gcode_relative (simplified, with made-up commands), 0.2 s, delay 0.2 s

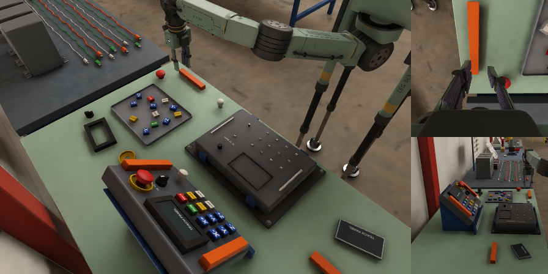R 605 -517 63, 0 0 -100, 100 -4 0, 34. Base. Camera 1135 238 716, -41 -49 -77, -74 67 -3

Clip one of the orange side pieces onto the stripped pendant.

G91 G1 X-1.3 Y3.6 Z-3.6
